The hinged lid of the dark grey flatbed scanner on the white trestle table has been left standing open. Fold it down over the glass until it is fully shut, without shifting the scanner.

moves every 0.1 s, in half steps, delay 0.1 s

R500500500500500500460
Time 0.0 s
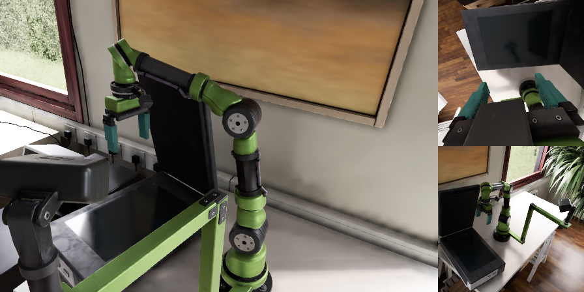C527 R446597446500600500557500582094e516564422

R506490505503500503460
R512472513505502507460
R523448523509504514460
R532428533514504518460
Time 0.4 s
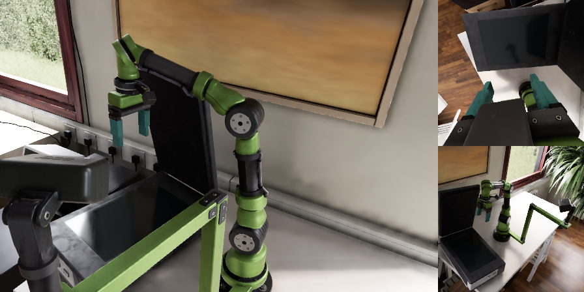C527 R448593448496600503558500582068e517564422

R539414540517506520460
R544410544518506522460
R547410547518506522465
R548412551518506522500
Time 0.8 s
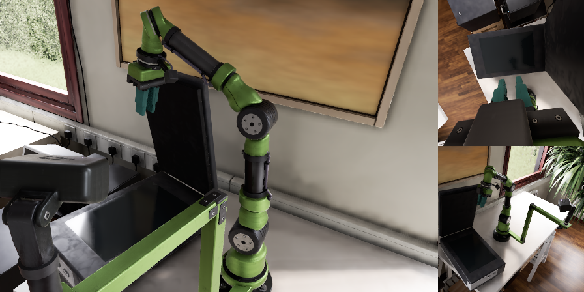C527 R456575456482597515561499579014e524563420

R551416553516506522500
R556420557517506520500
R560430561515504519500
R565440565514504518500
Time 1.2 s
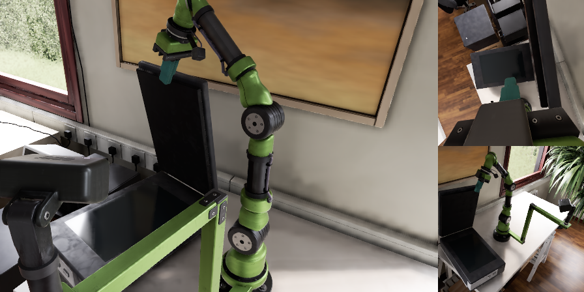C527 R468557468468591528564499576000e527563419

R569456569512504516500
R572476569512504513500
R568502562511504512500
R557528550509504511500
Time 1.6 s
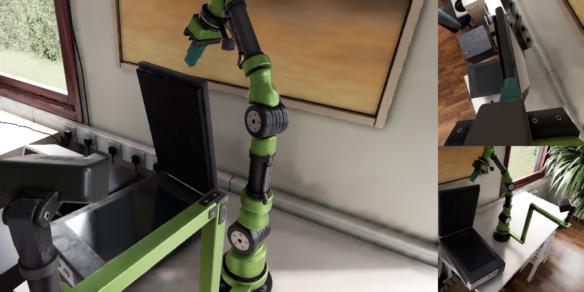C527 R483550482459584537567500575000e529563420

R543550533508504509500
R528568517506502508500
R513568503506502505500
R502556494
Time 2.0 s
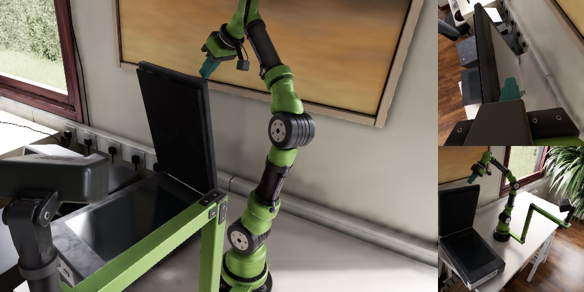C527 R491561488454578542568501573000e541565411

R498534493
R498514496500500500500
hold
hold
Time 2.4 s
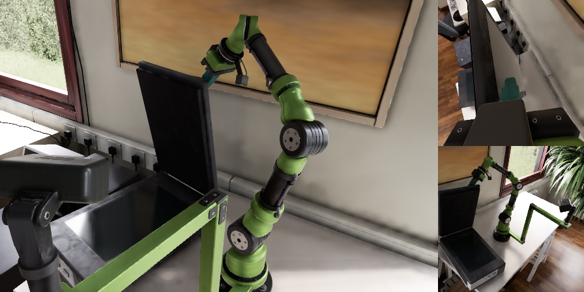C527 R491567487454578543568500573000e546566405

R499500499
R492502491
R483504480
R477504472
R472506465499498499500
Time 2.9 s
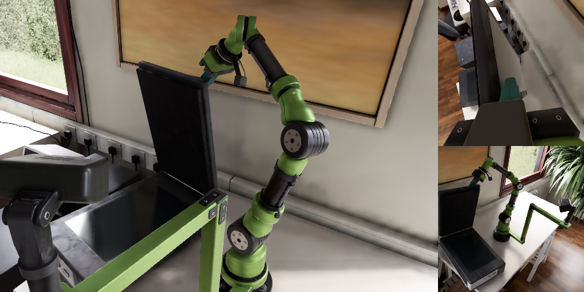C527 R489568485454578543568500573000e547567404

R460512451497496497500
R448518435497496495500
R437526423494494492500
R431532415492492491500
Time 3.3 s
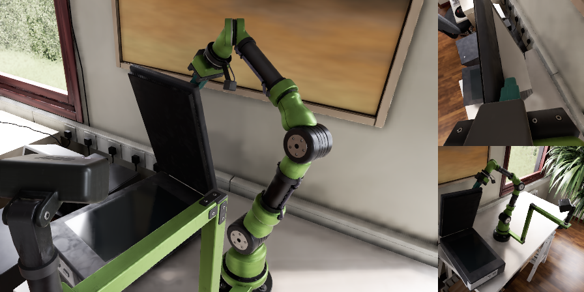C527 R482570476455579542568499574000e548568402

R428540412489490488500
R429544414488488487500
R431550415488488487500
R434556418488486487500
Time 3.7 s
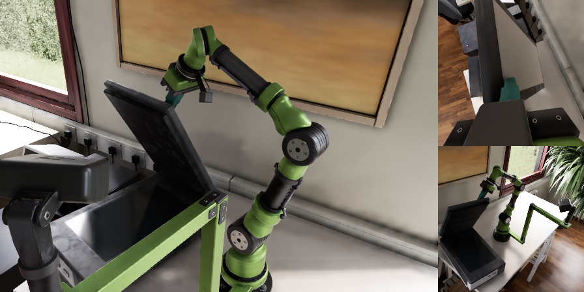C527 R468578460460585536563497578000e546567401

R437564420488486484500
R439570424486486482500
R443574428488486484500
R445578433488486484500
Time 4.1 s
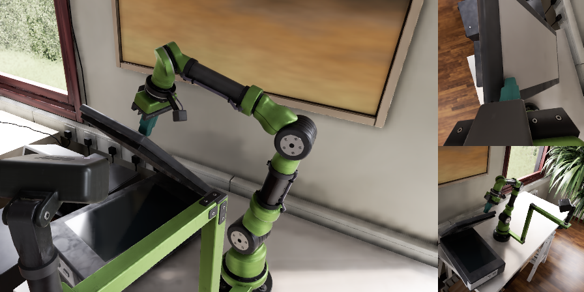C527 R454590445468591526556496583000e541565405

R449584437488488484500
R454588443488488484500
R458592447489488485500
R462596453489488485500
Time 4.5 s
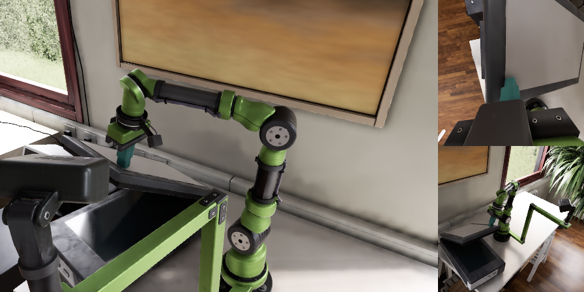C527 R444608432477596516548497588000e533564411

R468598458491490486500
R471600464492490488500
R474604469492492491500
R477604474494494492500
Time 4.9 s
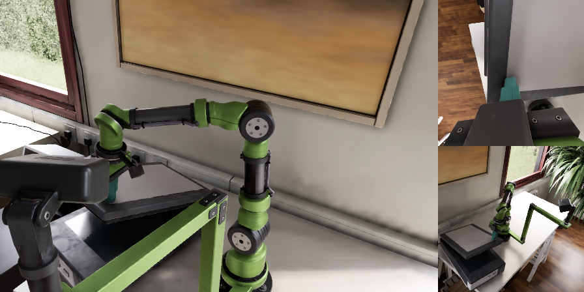C527 R436628423487599508540498592000e521563417

R485596481495494493500
R488584487497496495500
R492566491
R496550496
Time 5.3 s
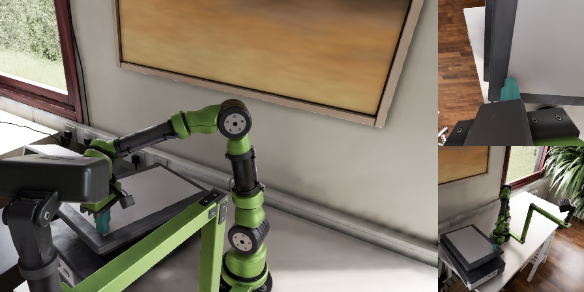C527 R432649418492600503537500593000e510565423

R499534499
R499528499
R500528500
R500526500
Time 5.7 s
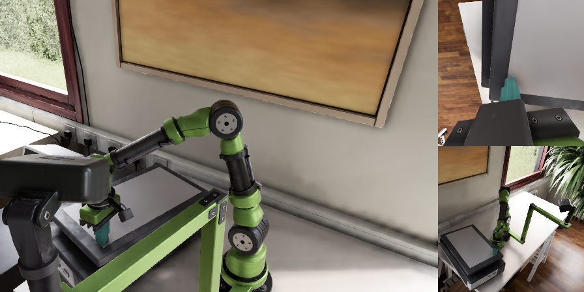C527 R432656418492600503537500593000e506566424

R500524500
R500530500
R500532500
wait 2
R500504500
